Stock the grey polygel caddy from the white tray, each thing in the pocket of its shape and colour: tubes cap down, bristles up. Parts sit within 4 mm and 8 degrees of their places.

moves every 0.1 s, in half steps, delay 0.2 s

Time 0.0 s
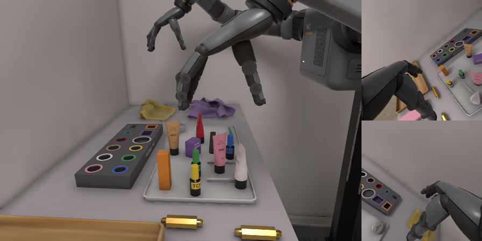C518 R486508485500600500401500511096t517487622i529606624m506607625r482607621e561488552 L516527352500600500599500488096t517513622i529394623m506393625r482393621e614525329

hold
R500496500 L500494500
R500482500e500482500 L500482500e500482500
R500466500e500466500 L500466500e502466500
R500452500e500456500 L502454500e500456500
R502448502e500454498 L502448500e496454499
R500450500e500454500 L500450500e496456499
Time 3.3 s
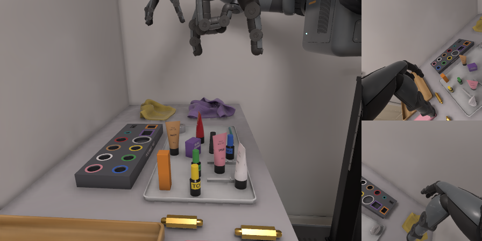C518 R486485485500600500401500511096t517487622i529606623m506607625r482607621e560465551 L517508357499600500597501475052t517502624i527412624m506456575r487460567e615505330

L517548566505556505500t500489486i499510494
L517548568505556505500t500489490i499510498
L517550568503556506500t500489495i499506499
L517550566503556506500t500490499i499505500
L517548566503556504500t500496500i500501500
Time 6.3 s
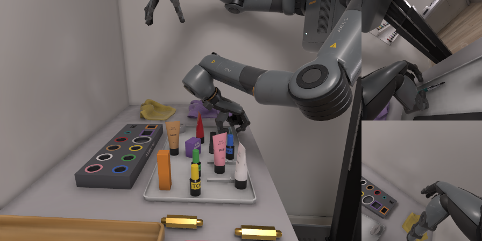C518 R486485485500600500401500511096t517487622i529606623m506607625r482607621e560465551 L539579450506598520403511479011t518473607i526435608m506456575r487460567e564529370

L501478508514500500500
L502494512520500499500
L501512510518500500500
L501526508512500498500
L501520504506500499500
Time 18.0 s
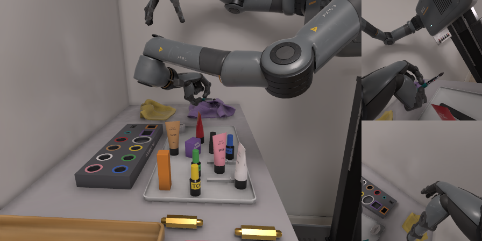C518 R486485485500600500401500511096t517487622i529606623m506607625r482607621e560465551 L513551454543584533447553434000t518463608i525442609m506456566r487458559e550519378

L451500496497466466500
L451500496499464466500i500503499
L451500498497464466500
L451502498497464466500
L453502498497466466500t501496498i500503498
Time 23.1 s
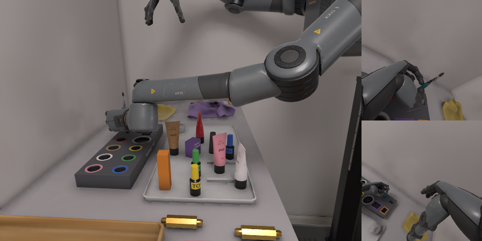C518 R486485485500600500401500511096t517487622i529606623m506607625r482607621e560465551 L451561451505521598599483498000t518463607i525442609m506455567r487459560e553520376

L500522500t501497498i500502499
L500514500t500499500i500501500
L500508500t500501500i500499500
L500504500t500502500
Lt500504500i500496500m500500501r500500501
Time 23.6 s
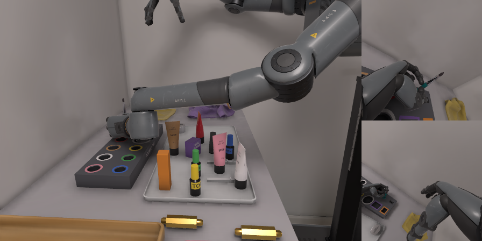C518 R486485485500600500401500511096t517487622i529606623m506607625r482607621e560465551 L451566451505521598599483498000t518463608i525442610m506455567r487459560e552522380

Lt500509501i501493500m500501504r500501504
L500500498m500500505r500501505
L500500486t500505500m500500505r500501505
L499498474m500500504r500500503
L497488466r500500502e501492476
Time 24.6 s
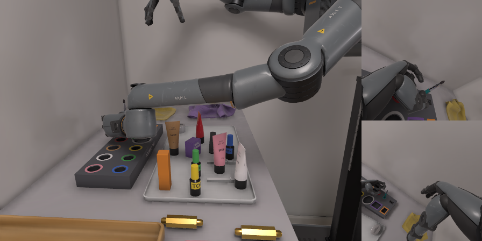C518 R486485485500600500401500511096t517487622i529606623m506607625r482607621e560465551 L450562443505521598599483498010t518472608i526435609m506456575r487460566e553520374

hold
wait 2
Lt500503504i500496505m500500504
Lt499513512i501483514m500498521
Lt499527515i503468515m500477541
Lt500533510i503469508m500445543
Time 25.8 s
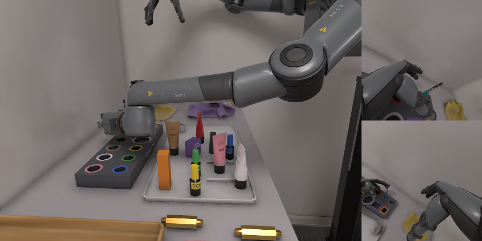C518 R486485485500600500401500511096t517487622i529606623m506607625r482607621e560465551 L450561443505521598599483498096t517511622i529394623m506398625r487460566e553520373

L502482500t500492502i499513502m500510500
L504464497498500500500t500487502i499515501m500511500
L512438498492500501500t500487501i499512500m500512500
L522426501486500500500i499510500m500511500e500436423
L537436503478500501500i499511500m500512500e495406418
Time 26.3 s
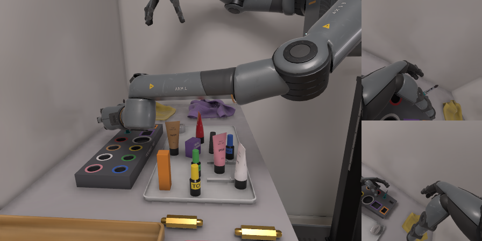C518 R486485485500600500401500511096t517487622i529606623m506607625r482607621e560465551 L450555442505522597599483499081t517504624i528408625m506404625r487460566e554518370

L544456500472500502500t500496499i499512500m500512500e494390426
L546474498474500500500t500491500i499511500m500512500e499408446
L545488502478500499500t500488500i499512500m500512500e513456464
L543496506478500501500t500490500i499506500m500512500e523502477
L545500506476500501500t500490500i499506500m500506500e528524482
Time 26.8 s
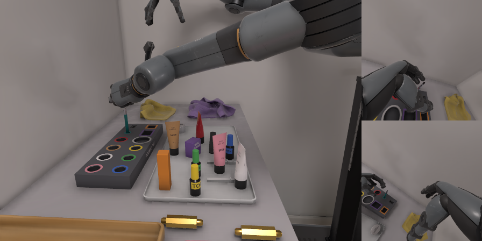C518 R486485485500600500401500511096t517487622i529606623m506607625r482607621e560465551 L460542442505543590599485502051t517492624i526425625m506423625r487460566e553496351

L549500504470500502500t500490500m500505500e528520482
L557502502464500503500t500489500e524508483
L559502502462500503500t500497499i500503499m500504499e516498486
L561504504462500501500t500499500i500500499m500501500
L561506504460500501500t500498500
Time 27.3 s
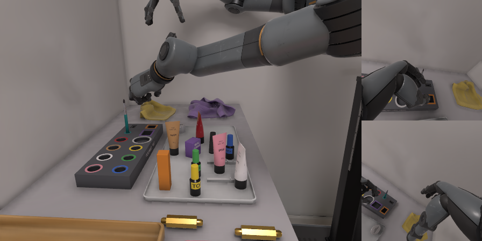C518 R486485485500600500401500511096t517487622i529606623m506607625r482607621e560465551 L473543442504566575599487507026t517476624i525433625m506433625r487460566e560498345

L561506504460502501500i500499500m500499500
L559504506462502501500
L559506506462500501500
L561506506462500503500
L561508506462500501500
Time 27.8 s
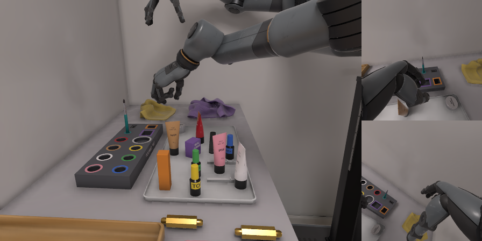C518 R486485485500600500401500511096t517487622i529606623m506607625r482607621e560465551 L490545442502589546599492510024t517474624i525433624m506433624r487460566e561496344

L559508504462500501500e471496526
L557510504464502501500
L553514505466502501500
L545518506470500500500
L531520504480500501500
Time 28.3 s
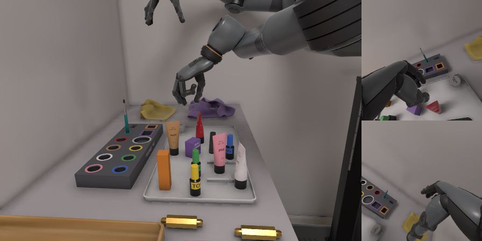C518 R486485485500600500401500511096t517487622i529606623m506607625r482607621e560465551 L505548443500599514599498512024t517473624i525433624m506433624r487460566e555496349

L516520502488500500500
L506512499
hold
hold
hold
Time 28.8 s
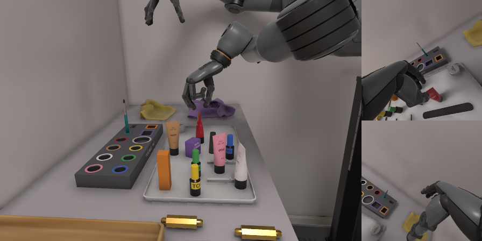C518 R486485485500600500401500511096t517487622i529606623m506607625r482607621e560465551 L511552443500600500599500512024t517473624i525433624m506433624r487460566e551499355

hold
hold
L502502500
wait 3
L498512500498498500500
L496526503496498501500t500497500i500501500m500503500
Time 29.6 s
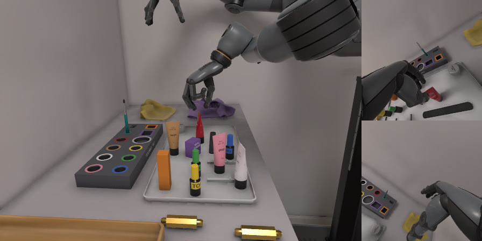C518 R486485485500600500401500511096t517487622i529606624m506607625r482607621e560465551 L511552443500600501599500512024t517473624i525433624m506433624r487460566e551500355

L498540502t500495500i500503500m500505500
L500546500t500495500i500503500
L500542498t500495500i500503500m500505500e504512503
L500532500t500495500i500504500m500505500e501506504
L500518500t500495500m500505500
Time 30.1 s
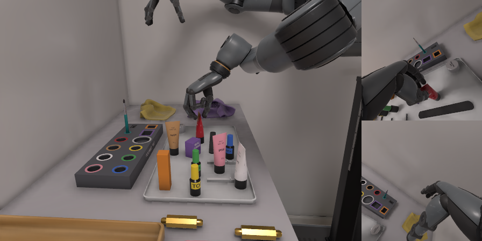C518 R486485485500600500401500511096t517487622i529606623m506607625r482607621e560465551 L511561443500600499599500513015t517469624i525436624m506438624r487460566e552503357

Lt499500500i500504501m500501500
Lt500497499i500499500m500501499
Lt500492497i500501499m500503498r500500499
Lt501488496i500503498m500505498r500500497
Lt501488496i500505498m500506498
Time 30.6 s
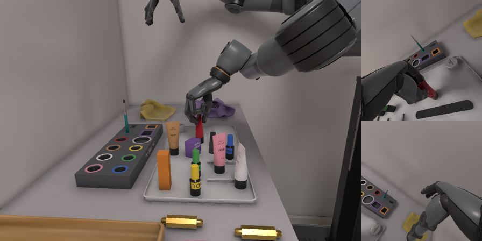C518 R486485485500600500401500511096t517487622i529606623m506607625r482607621e560465551 L511564443500600499599500513011t517467624i525438625m506441625r487460566e552504357

L500498500r500500497
L500488500t501490497r500500497
L496474501r500500497
L476468499500504500500
L451470495500508500500r500500497
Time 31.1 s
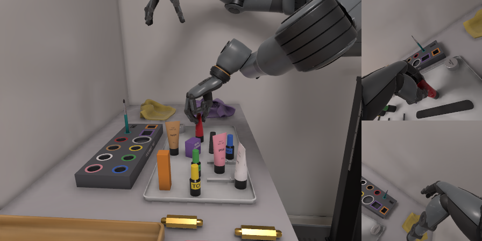C518 R486485485500600500401500511096t517487622i529606624m506607625r482607621e560465551 L511563443500600499599500513009t517465623i525438624m506441625r487460562e552504357

L424474492500510500500
L404476491500514500500e484464500
L394478490500516500500r500499498
L391480488500518500500
L394484490500518502500
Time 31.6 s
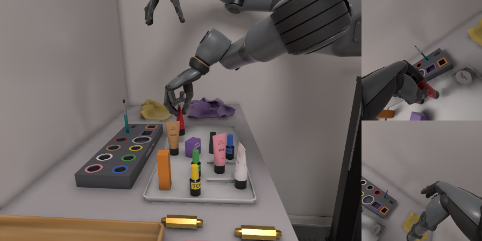C518 R486485485500600500401500511096t517487622i529606623m506607625r482607621e560465551 L493556441500600499600500504009t517465623i525438624m506441625r487460558e549497357

L394484490500516502500r500498499
L396488490500516502500e477482527
L400488489502516502500e476482531
L412494492502514502500e478490533
L428502493500510502500e482496533
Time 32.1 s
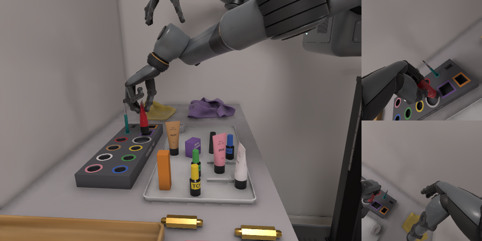C518 R486485485500600500401500511096t517487622i529606623m506607625r482607621e560465551 L464552438500600498599500488009t517465623i525438624m506441625r486457556e544492362

L457512496500506502500
L482518498
L496514499
L500506500
hold
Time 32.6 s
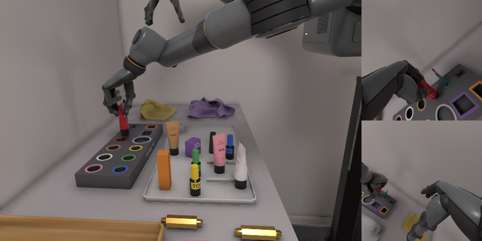C518 R486485485500600500401500511096t517487622i529606623m506607625r482607621e560465551 L451554437500600499598500482009t517465623i525438624m506441625r486457556e540491369

hold
L494504497496500503500
L487510494492500503500
L487514494
L491514495
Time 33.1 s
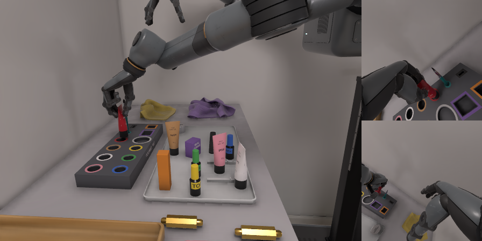C518 R486485485500600500401500511096t517487622i529606623m506607625r482607621e560465551 L450555436498600498598501482009t517465623i525438624m506441625r486457556e540492370

L496518499
L500520500
L502514500
hold
hold
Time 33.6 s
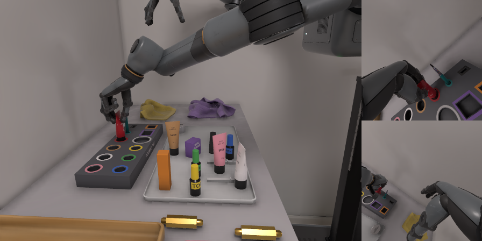C518 R486485485500600500401500511096t517487622i529606623m506607625r482607621e560465551 L449560436498600496598501482009t517465623i525438624m506441625r486457556e539494372

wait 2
L500504500
L500508500t501493498i500504499m500505498
L500508500t500498499i500501499m500502499
L500506500t500501500i500499500m500499500
Lt500501500i500498500m500498500
Lt500501500i500498500m500498500
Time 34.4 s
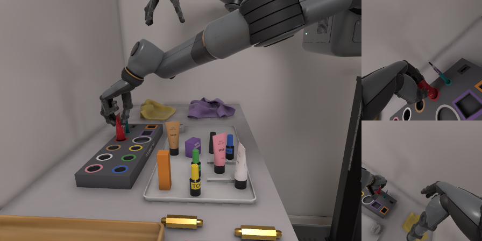C518 R486485485500600500401500511096t517487622i529606623m506607625r482607621e560465551 L449561435498600496598501482010t517466623i525438624m506441625r486457556e540495372

L502486500t500502500i500497500m500497500
L500470500t500503500m500497500
L500456500t500503500i500499500m500496500r500501503
L502452498t500503500i500501500r500501505
L512460484m500499500r500501505
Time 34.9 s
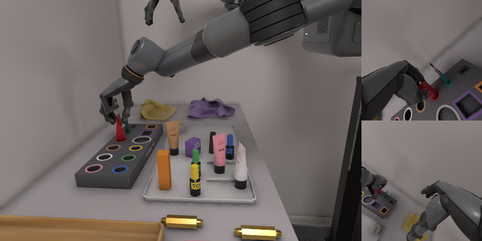C518 R486485485500600500401500511096t517487622i529606623m506607625r482607621e560465551 L449559435498600496598501482016t517469623i525435624m506437625r486457556e540494372

L522474469t500504500i500498501m500497500r500501506e516480457
L537488445502500498500t500509500i501492501m500492500r500501505e526480440
L549494427i501491500m500492500r500501504e539480426
L556498418
L557500416
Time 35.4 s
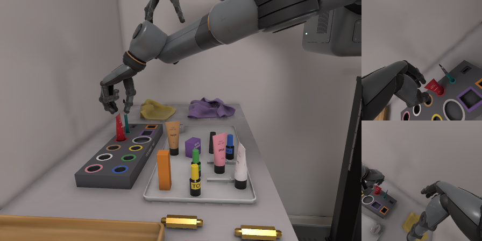C518 R486485485500600500401500511096t517487622i529606623m506607625r482607621e561465552 L453550429498600496598501482026t517474624i525433625m506432625r487459564e543489363

L559504413502500498500i500499500r500500501
L559506415
L557504416502498498500
L557504416502498498500
L557506416
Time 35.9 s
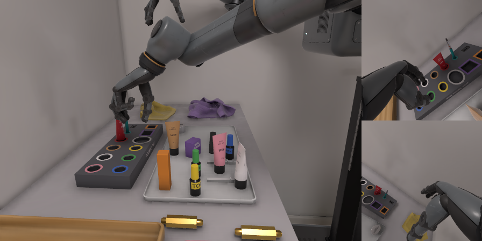C518 R486485485500600500401500511096t517487622i529606623m506607625r482607621e560465551 L468550406499600497598501482037t517480623i526426624m506426625r487460567e559483342

L556508420502500498500
L551510427
L542514438
L529518458500498498500
L515518478
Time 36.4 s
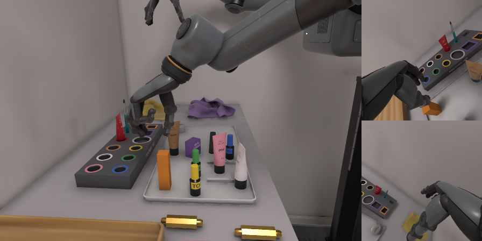C518 R486485485500600500401500511096t517487622i529606623m506607625r482607621e560465551 L483552385499600499599500483037t517480623i526426624m506426625r487460567e577472331

L505512491500500498500
hold
hold
hold
L500508498
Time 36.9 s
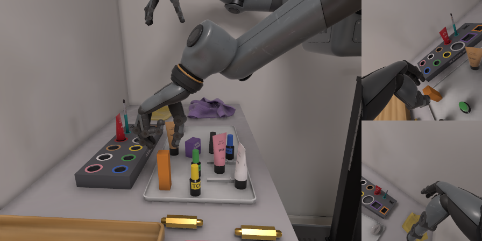C518 R486485485500600500401500511096t517487622i529606623m506607625r482607621e560465551 L487555378500600499599499483037t517480623i526426624m506426625r487460567e581470329

L499520496502500502500t500497500i500502500m500503500
L500530498t500495500i500504500m500505500
L498534500m500505500
L498530500t500496500i500504500m500505500e490514503
L500524500t500496500i500504500m500505500
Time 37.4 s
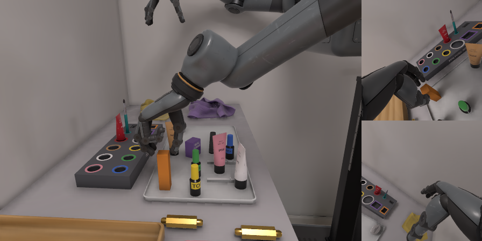C518 R486485485500600500401500511096t517487622i529606623m506607625r482607621e561465551 L487560378500600500599500483031t517477623i526429624m506430625r487460567e580472329

L500512500i500504500m500505500
Lt500496500i500504500m500506500
Lt500501500i500499500m500501499
Lt500496499i500501500m500502499r500500499
Lt501491498i500503499m500503498r500500497
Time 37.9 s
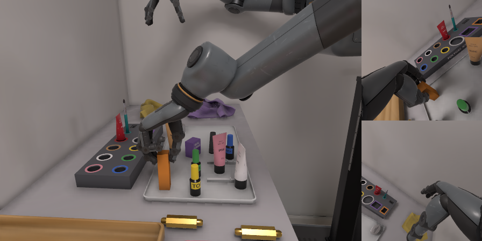C518 R486485485500600500401500511096t517487622i529606623m506607625r482607621e561465551 L487564378500600500599500483022t517474624i525433625m506436625r487460567e579475330

Lt501488497i500505499m500505498
L500498500r500500497
L500482502t500489497i500505499m500506498r500500497
L499466508r500500497
L494456531500502500500r500500497
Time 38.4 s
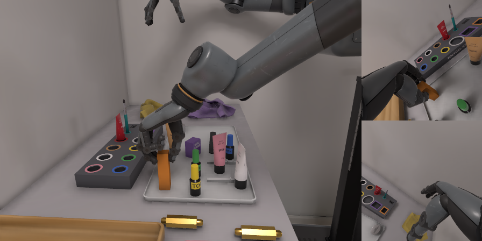C518 R486485485500600500401500511096t517487622i529606623m506607625r482607621e560465551 L487564378500600500599500483021t517472623i525433624m506436625r487460563e579475330

L488456560m500507498r500500497
L481464587
L480476604498502498500t501490498r500499497
L478486610
L476490610500504500500e433540543
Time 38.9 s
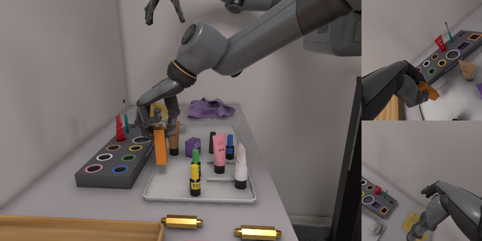C518 R486485485500600500401500511096t517487622i529606623m506607625r482607621e560465551 L484554392500600500598500482020t517472623i525434624m506436625r487459559e575474331

L478492610r500499499e434536549
L478492608e433532557
L478494610500502500500e434532565
L476492610
L478494610500502500500
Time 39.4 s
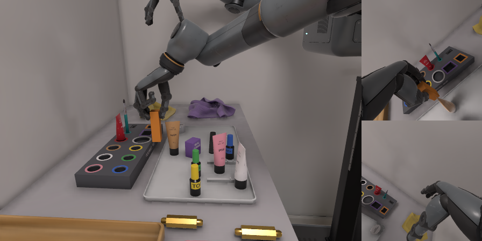C518 R486485485500600500401500511096t517487622i529606623m506607625r482607621e560465551 L478551422501600499598499480021t517472623i525434624m506436625r487458557e557485344

L478494608
L480496604500504502500
L481498599e461512582
L481502587e468504575
L484506573
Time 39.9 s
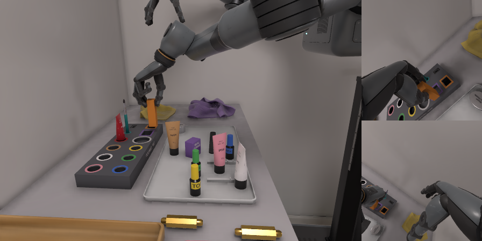C518 R486485485500600500401500511096t517487622i529606623m506607625r482607621e560465551 L472550451501600499597498478021t517472623i525434624m506436625r486458557e542492365

L492516545502502500500
L497520521
L500514502
hold
L500500500
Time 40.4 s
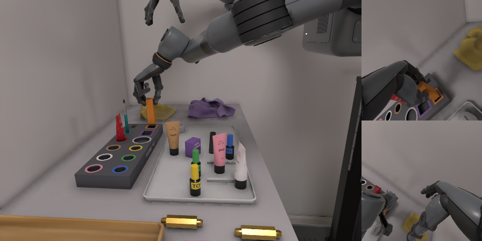C518 R486485485500600500401500511096t517487622i529606623m506607625r482607621e561465551 L469554465502600499597498477021t517472623i525434624m506436625r486458557e537494379

hold
hold
L500506500
L500512500498502502500
L498516500
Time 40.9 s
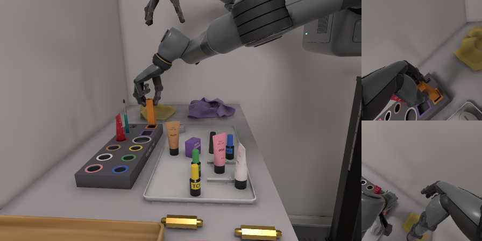C518 R486485485500600500401500511096t517487622i529606623m506607625r482607621e560465551 L469554465501600500597499477021t517472623i525434624m506436625r486458557e537495379

L496516499500500500500t502489497r500499500
L496518499
L498520500
L502512500
L502504500
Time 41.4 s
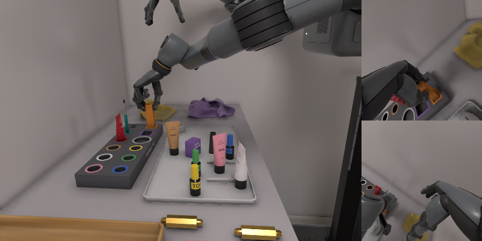C518 R486485485500600500401500511096t517487622i529606623m506607625r482607621e560465551 L469559464501600499597499476020t518472623i525434624m506436625r486457556e538497380

hold
hold
L500510500
L500520500t500492498i500504499m500504498
L502518498t500497500i500501500m500502500
L500510500t500501500i500499500m500499500
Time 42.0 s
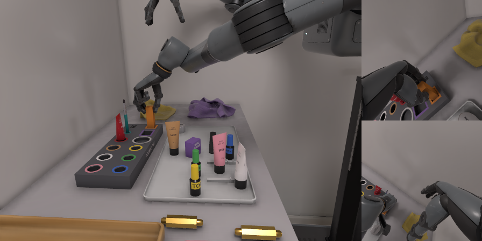C518 R486485485500600500401500511096t517487622i529606623m506607625r482607621e560465551 L469561464501600499597499476020t518472623i525434624m506436625r486457556e538498381

L500504500t500501500i500498500m500499500
L502498500t500502500i500498500m500498500
L502484498t500502500i500497500m500497500
L500470500500502500500t500504500i500496500m500494500r500501502
L506462501500504500500i500497500m500494500r500501505
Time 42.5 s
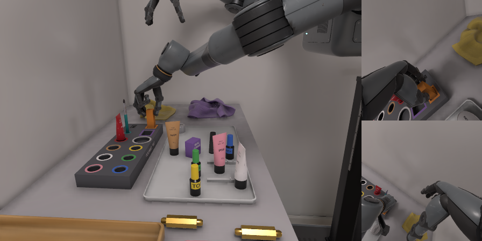C518 R486485485500600500401500511096t517487622i529606623m506607625r482607621e560465551 L469563464501600499597499476025t517474624i525431625m506434625r486457556e538499381

L519464504500508500500t500501500i500499500m500497500r500501505
L544478510500520500500t500506500i500495500m500494499r500501505e502484473
L571496515500532500500t500511500i501490500m500490499r500501505e508490467
L587516517500538500500t500512500i501489500m500488500r500501504e514504466
L589532518500540498500m500492500r500501503e514510472
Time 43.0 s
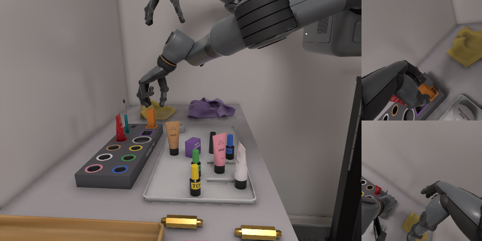C518 R486485485500600500401500511096t517487622i529606623m506607625r482607621e560465551 L475555466500600499594499466037t517480624i526426625m506426625r487459563e538496377

L573552516500534498500e514520484
L548564512500522500500e513528494
L525560507500512500500
L508544503
L502524500
